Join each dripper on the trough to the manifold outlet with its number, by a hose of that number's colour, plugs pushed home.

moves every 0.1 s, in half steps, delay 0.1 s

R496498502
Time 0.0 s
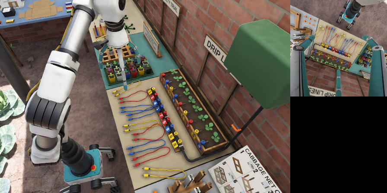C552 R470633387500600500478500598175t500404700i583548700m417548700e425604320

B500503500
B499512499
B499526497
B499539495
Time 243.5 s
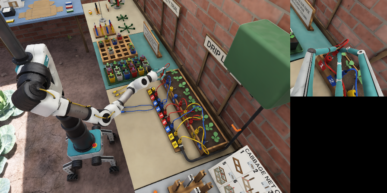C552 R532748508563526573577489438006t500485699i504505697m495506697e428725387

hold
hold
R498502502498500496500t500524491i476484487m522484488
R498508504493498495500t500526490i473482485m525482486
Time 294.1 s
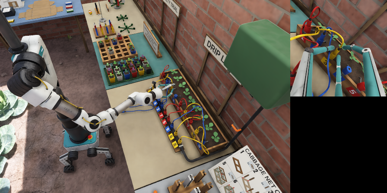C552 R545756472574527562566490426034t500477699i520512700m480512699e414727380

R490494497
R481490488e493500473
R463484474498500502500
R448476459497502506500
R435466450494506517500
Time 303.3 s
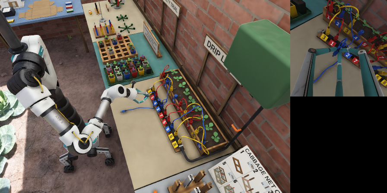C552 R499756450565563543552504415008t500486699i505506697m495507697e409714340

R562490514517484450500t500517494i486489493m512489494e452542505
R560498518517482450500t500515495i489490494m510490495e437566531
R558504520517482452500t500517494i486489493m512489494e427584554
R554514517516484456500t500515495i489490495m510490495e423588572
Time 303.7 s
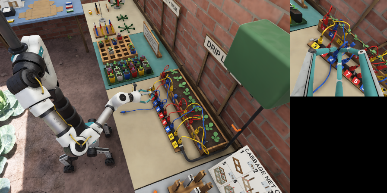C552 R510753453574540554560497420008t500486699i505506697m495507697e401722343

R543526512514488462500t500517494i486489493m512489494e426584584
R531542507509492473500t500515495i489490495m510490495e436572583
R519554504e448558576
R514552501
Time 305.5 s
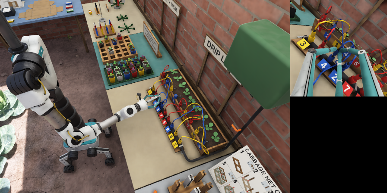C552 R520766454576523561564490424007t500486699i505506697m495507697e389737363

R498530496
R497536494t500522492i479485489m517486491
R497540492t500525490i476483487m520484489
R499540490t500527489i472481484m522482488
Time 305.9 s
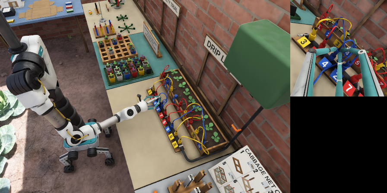C552 R520768454576521561564490424007t500486699i506506697m497507696e388739366

R499542488i471482484m520482488
R501540486i471482485m521482487
R501534486i471482484
R500532484
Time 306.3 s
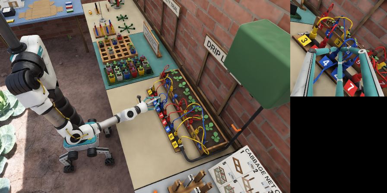C552 R520770454576520562565490424008t500486699i509505698m500507696e387739368

hold
hold
R499522490
R499514494t500521492i476487489m513486491
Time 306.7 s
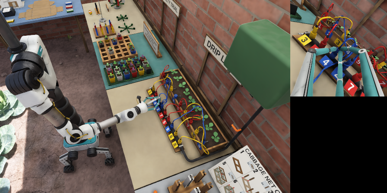C552 R520770454576520562565490424008t500486699i510505698m502507695e387739368

R498506498t500507498i492495497m505495498
R498498502t500499500i501500500m499500500
Rt500499500i501500500m499501500
Rt500499499i500501499m497501500
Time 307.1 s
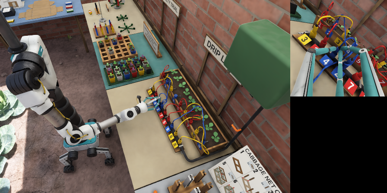C552 R520770453576522561564490424013t500483699i513506699m501507695e387739366

Rt500499499m497502500
Rt500495500i504503500m492503501
Rt500492501i507505501m485504503
Rt500494501m486503503
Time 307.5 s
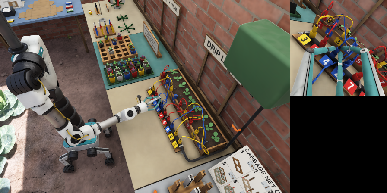C552 R520770453576523561564490424024t500477699i517509698m492510697e387739365

Rt500499500m489502502
Rm492501502
Rt500501500m492501502
Rm493501502
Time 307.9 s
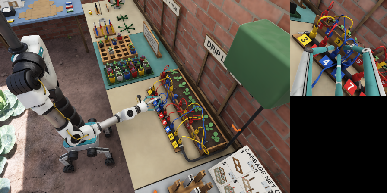C552 R520770454576523561564490424032t500476699i520511699m482511699e387739365

hold
Rm495502501
hold
hold
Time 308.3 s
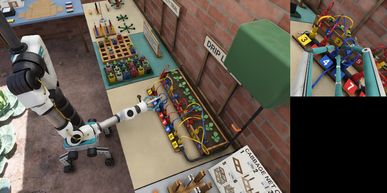C552 R520770454576523561564490424034t500476699i520511699m479511700e387739365

hold
Rm497502500
R496496500m498502500
R489494495
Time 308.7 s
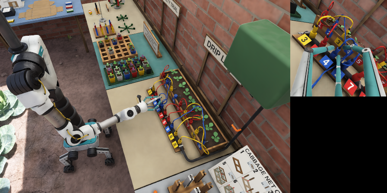C552 R520770454576523561564490424034t500476699i520511699m479512700e387739365

R478490486
R463482474498502504500
R450470463495504509500m499501500
R444458460492508519500m502499500e521438371
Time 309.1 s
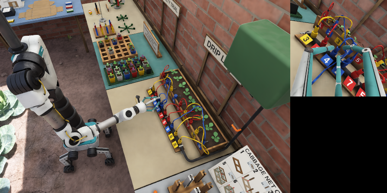C552 R516768450576525560563490423036t500476699i520511699m477513700e385738359

R442448462489512529500e546414359
R440446466486516538500e565400369
R433452471482518544500m501500500e566404395
R424462480479518546500e563416425
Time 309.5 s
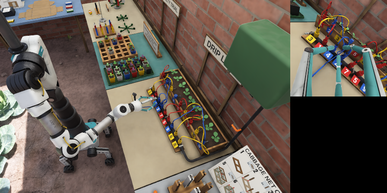C552 R507761444575540552559496419034t500476699i520511699m479512700e393725340

R416468485479518548500e557430452
R414472489479518548500
R414472489479518548500
R417472491479518548500
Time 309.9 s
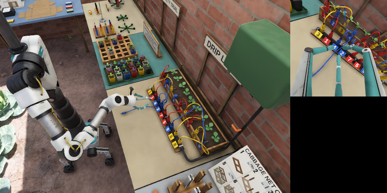C552 R495758441567563540551501414034t500476699i520511699m479512700e400716334

R417472491479518548500
R419474490479520548500e553480527
R419478492479520548500
R423490492479520548500
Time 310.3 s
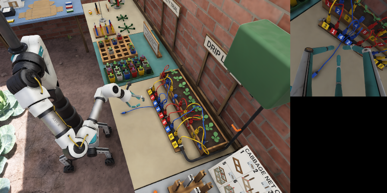C552 R481756438552581526541503409034t500476699i520511699m479512700e408713338

R427504491479518548500
R431518491479518548500
R431528491479520548500e535502545
R433536493479520548500e534496541
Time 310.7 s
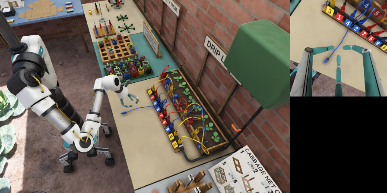C552 R469759435531594513531502405034t500476699i520511699m479512700e414714345

R435542493479520546500e530498539
R441546492480518542500
R447550493484516538500
R461556496489512527500
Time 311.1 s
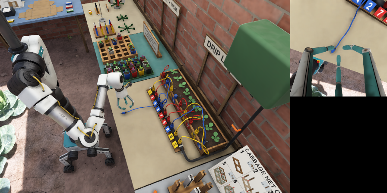C552 R459766433509600500522498402034t500476699i520511699m479512700e417714351

R474558499492506519500
R486552499
R492540501
hold
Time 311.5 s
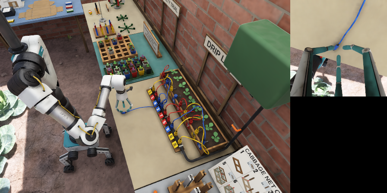C552 R455775432501600496519496402034t500476699i520511699m479512700e416717353

R498510500
hold
hold
hold
R498500502
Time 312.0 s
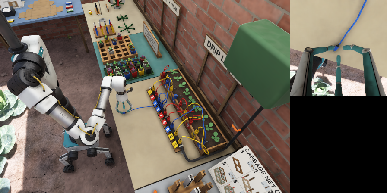C552 R455776432501600496519496402034t500476699i520511699m479512700e416717353

R496504502500500498500
R496512502502498496500
R494524503501496492500
R496532500501494490500
R496536502
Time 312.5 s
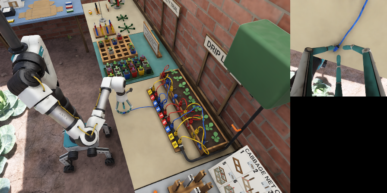C552 R455779432504600497521496402034t500476699i520511699m479512700e414718352

R498534500
R500526502e493500493
R498520500e497498492
hold
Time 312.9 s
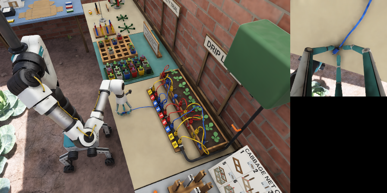C552 R455784432506600497522496402034t500476699i520511699m479512700e413719352

hold
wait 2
R498498502
Rt500502500i499499501m503498500
Rt500504500i497498501m505497500
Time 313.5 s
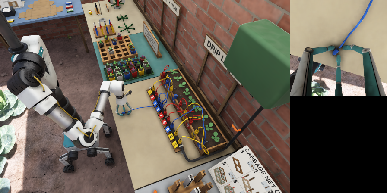C552 R455785432506600497522496402034t500476699i520511699m479512700e413719352

Rt500504500i496498500m505497500
Rt500504500i495497500m505497500
Rt500504500i495497500m505497500
Rt500504500i495498500m505497500
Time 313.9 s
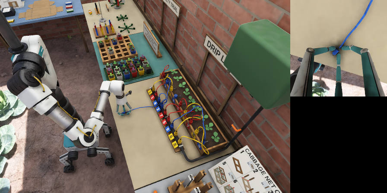C552 R455785432506600497522496402021t500482699i515508700m486508700e413719352

Rt500504500i495497500m505497500
Rt500499500i495497500m501500500
Rt500502499i498499499m503498498
Rt500507498i495497497m508495497
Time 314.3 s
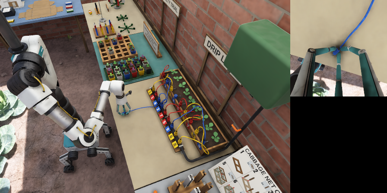C552 R455785432506600497522496402014t500483700i509506700m489507700e413719352

Rt500512496i491494495m512492495
Rt500513496i489492495m513490495
Rm510490495
Rt500511496i491492496m509489495
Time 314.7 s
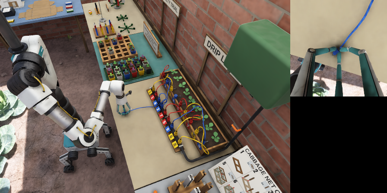C552 R455785432506600497522496402010t500485699i508506698m493507699e413719352

Rt500507498i496495498m504492497
hold
Rt500509497i496495498m504492497
hold
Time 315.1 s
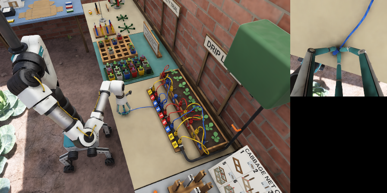C552 R455785432506600497522496402010t500484699i508505698m492506699e413719352

hold
R498490502t500513496i492491496m509488495
R500478502500500498500t500516495i489489495m512486494
R506458503502498496500m512486494
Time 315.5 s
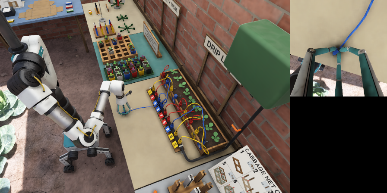C552 R455785432506600497522496402010t500484699i507505698m492506698e413719352

R517442504503496492500m511486494
R537426508506494481500t500517494
R560416514507492473500
R582410518510490463500e524468483
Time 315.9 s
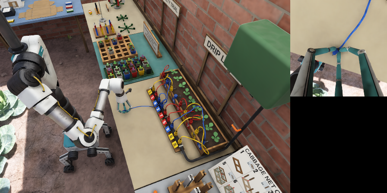C552 R459776433511599499524497403009t500484699i507505698m493505699e415716351

R595406520512488459500
R603406522513486454500t500518494i491489495m510485494
R607406521513484452500
R609406521513484450500
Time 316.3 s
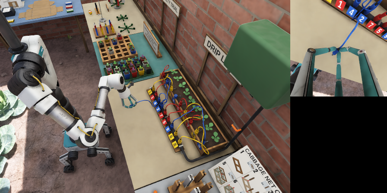C552 R475762437532594507529497404009t500484699i507505698m492505699e418712349

R609408521515484450500e510472477
R609408523515484450500i492489496e508474477
R611412521515484452500e506476479
R615422522515486452500e502484484
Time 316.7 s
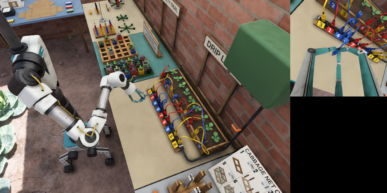C552 R493748441554583518536496407009t500484699i507505698m492505699e420708346

R621434524515486450500t500515495i485491493m516490493e501492490
R629454523515486450500t500516495i484490492m517489492
R633470524515484450500t500518494i482489491m519488491
R637482526515484450500t500520493i481487490m520486490e494520519
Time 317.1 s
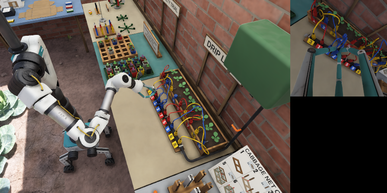C552 R514737445571565528542494409008t500484699i505505698m495506698e421707346

R636494528515484450500t500521492i480486489m521485489e493530533
R628510529515486450500m520485489e489544549
R612530533513486452500
R584552532512486459500
